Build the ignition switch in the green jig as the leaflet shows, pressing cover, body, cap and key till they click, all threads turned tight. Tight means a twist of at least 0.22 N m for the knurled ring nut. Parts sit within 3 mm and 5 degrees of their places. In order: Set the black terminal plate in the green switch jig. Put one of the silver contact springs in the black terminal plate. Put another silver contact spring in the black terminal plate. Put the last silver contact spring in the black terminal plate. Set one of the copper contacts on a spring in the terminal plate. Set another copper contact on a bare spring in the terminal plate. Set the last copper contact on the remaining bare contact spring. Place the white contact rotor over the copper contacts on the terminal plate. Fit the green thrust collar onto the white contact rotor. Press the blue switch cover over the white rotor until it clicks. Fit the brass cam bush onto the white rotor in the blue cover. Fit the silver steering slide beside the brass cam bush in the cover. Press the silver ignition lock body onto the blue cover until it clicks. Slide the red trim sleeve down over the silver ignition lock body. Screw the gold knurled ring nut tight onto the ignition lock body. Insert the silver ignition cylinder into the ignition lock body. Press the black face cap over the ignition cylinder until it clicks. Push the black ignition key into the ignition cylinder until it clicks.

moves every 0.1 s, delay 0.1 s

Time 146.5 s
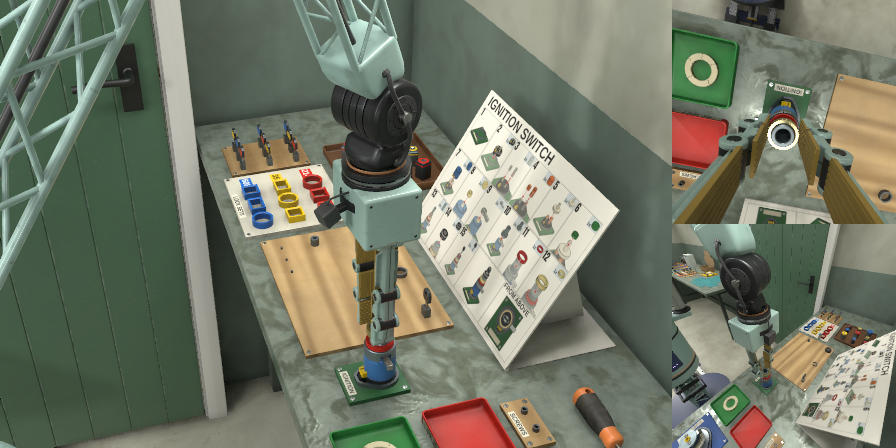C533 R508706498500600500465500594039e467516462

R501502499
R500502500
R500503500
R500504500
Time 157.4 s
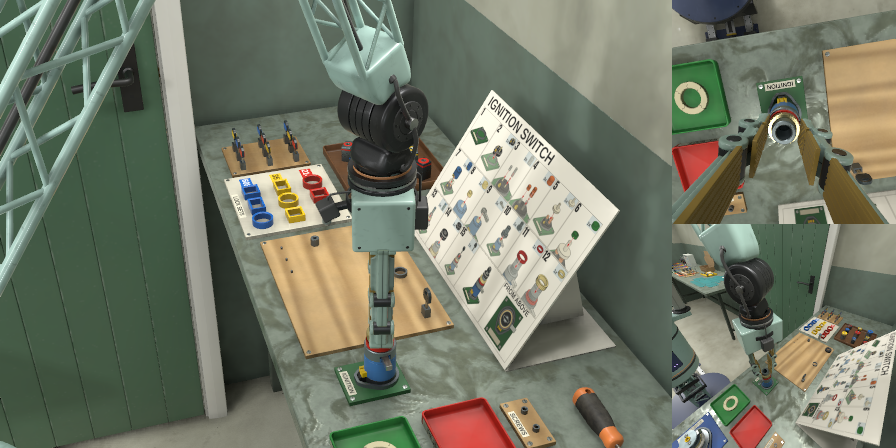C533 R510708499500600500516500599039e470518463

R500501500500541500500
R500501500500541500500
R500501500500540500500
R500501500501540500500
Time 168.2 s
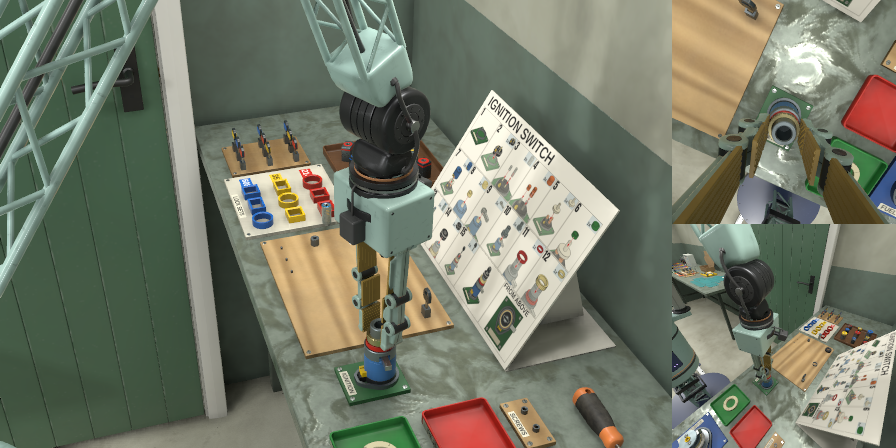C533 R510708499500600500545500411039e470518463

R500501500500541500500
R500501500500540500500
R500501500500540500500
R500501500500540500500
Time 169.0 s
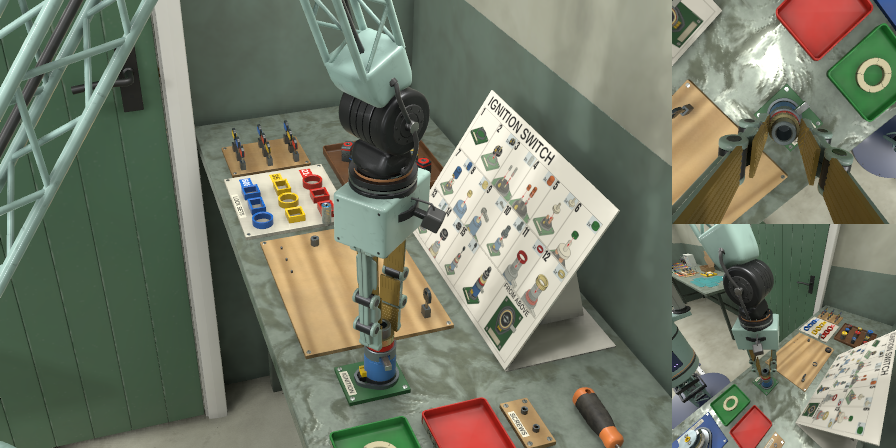C533 R510708499500600500432500427039e470518463

R500501500500540500500
R500501500500540500500
R500501500500541500500
R500501500500540500500
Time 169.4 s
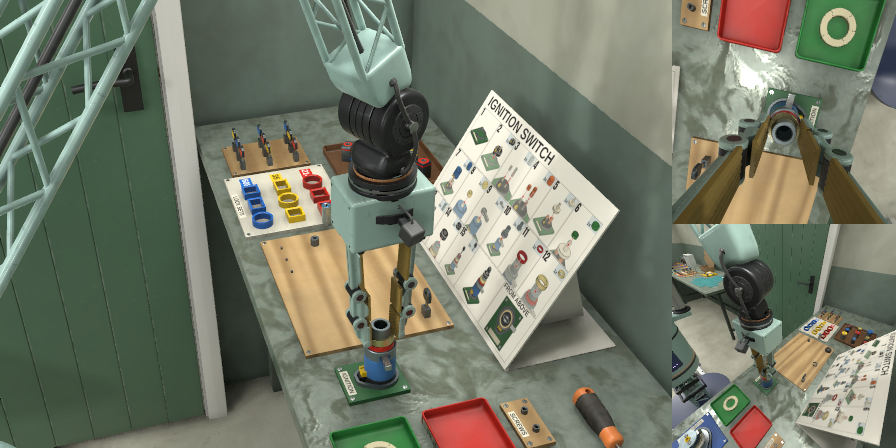C533 R510708499500600500402500479039e470518463

R500501500500540500500
R500501500500540500500
R500501500500540500500
R500501500500535500500
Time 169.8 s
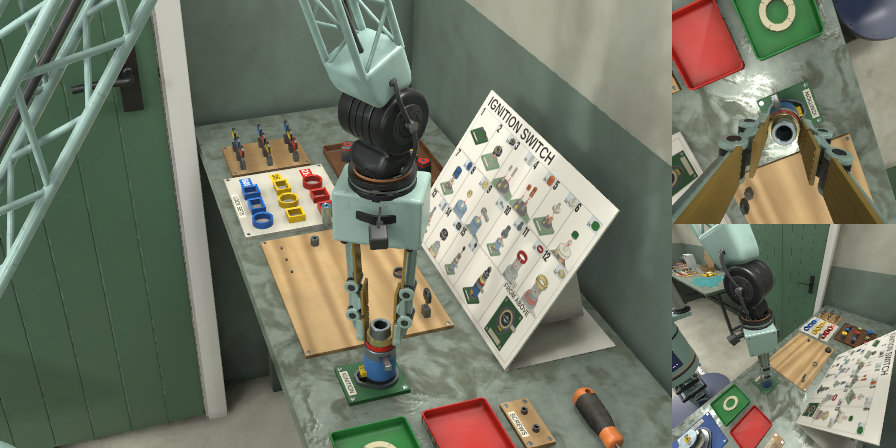C533 R510708499500600500408500538039e470518463

R500501500500526500500
R500501500500515500500
R500501500500506500500
hold
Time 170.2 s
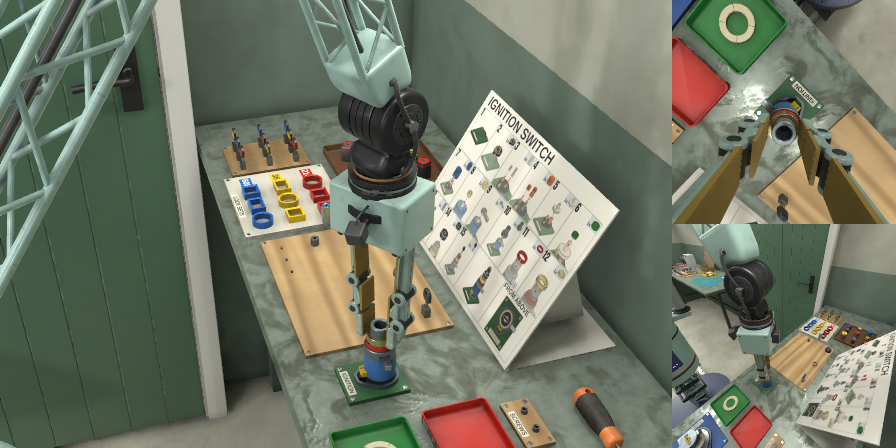C533 R510708499500600500421500561039e470518463

hold
R500501500500499500510
R500500500500499500507
hold
hold
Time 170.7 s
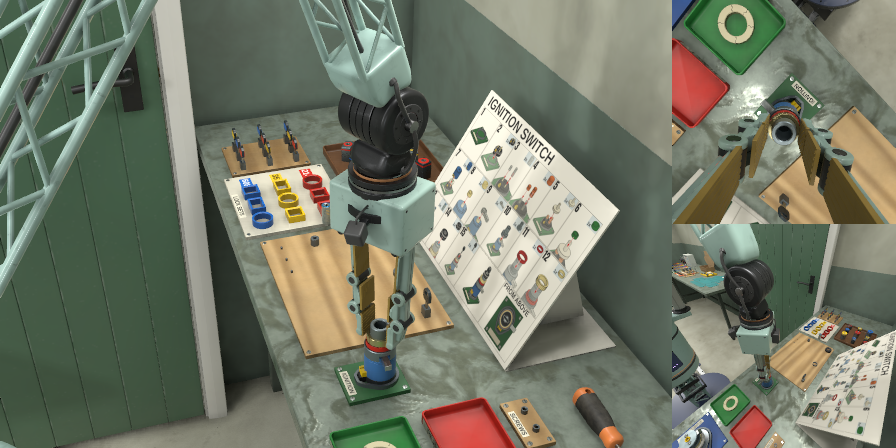C533 R510708499500600500421500561047e470518463

R500500500500496500500
R500500500500482500500
R500500500500467500500
R500500500500460500500
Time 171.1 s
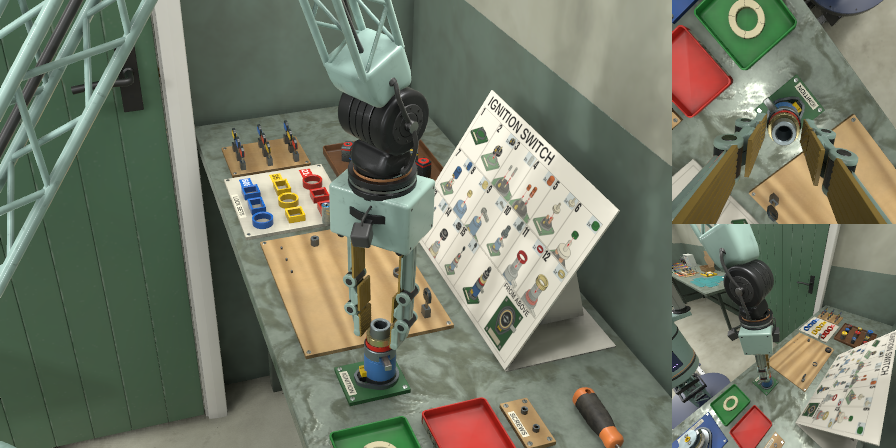C533 R510708499500600500408500538047e470518463

R500500500500459500500
R500500500500459500500
R500500500500460500500
R500500500500460500500
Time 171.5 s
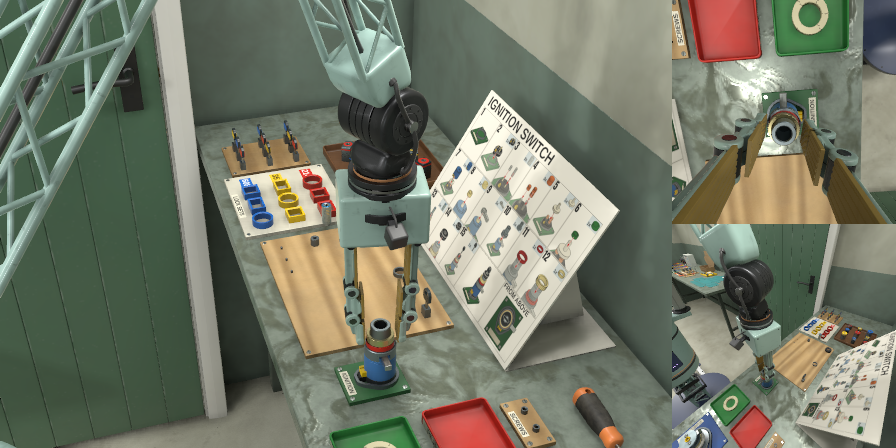C533 R510708499500600500402500478047e470518463

R500500500500459500500
R500500500500459500500
R500500500500460500500
R500500500500460500500
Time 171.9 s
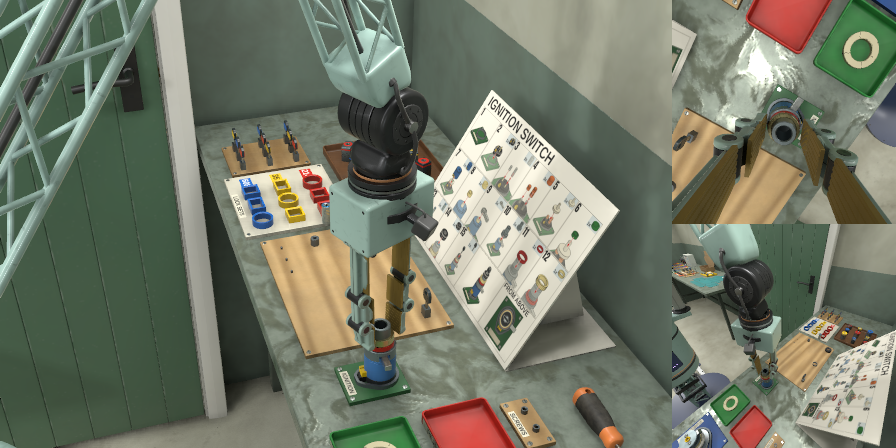C533 R510708499500600500433500426047e470518463

R500500500500460500500
R500500500500460500500
R500500500500460500500
R500500500500459500500
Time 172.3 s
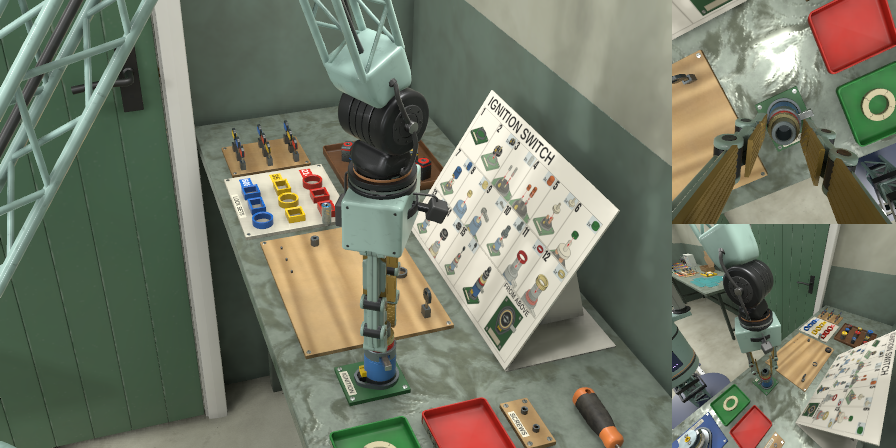C533 R510708499500600500487500401047e470518463

R500500500500459500500
R500500500500460500500
R500500500500460500500
R500500500500460500500
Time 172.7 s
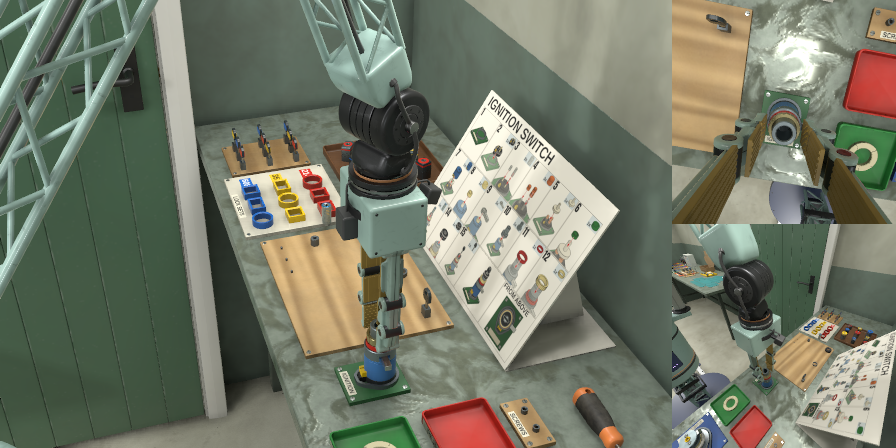C533 R510708499500600500546500411047e470518463

R500500500500460500500
R500500500500459500500
R500500500500459499500
R500500500500466499500
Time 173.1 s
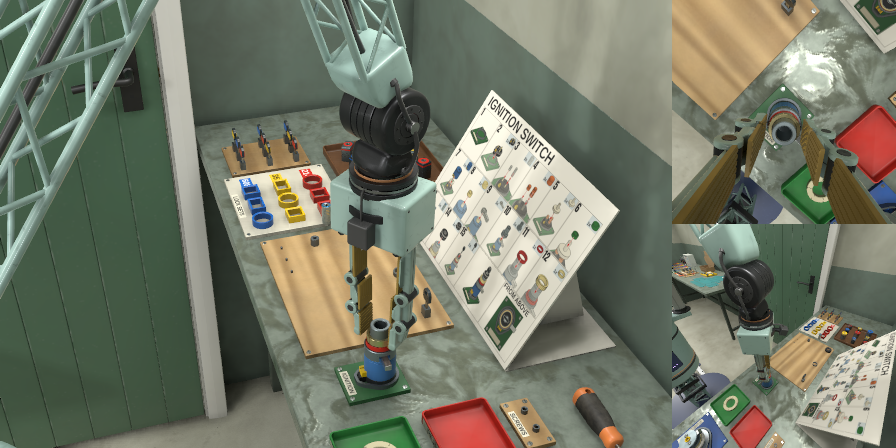C533 R510708499500600500589500454047e470518463

R500500500500476500487
R500500500500487500500
R500500500500495500500
hold
